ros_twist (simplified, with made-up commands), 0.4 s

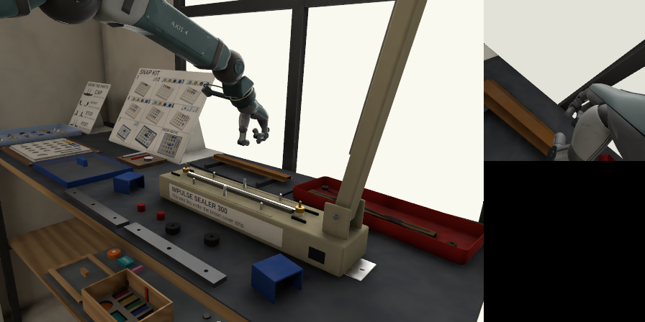R 29 -786 84, 0 1 -100, -6 -100 -1, 18, tips 17 24 106, 17 70 108, 6 43 75. Base. Camera -548 -80 310, 63 -72 -28, -75 -66 3

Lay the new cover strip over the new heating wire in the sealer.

twist: {linear: {x: 0.001, y: -0.003, z: -0.037}, angular: {x: 0.00, y: 0.00, z: 0.00}}
gripper: {position: 0.018}
thumb: {thumb_x: 0.000, thumb_y: 0.000, thumb_z: 0.000}
index: {index_x: 0.000, index_y: 0.000, index_z: 0.000}
middle: {middle_x: 0.000, middle_y: 0.000, middle_z: 0.000}
cmd_vel: {linear: {x: 0.000, y: 0.000}, angular: {z: 0.000}}
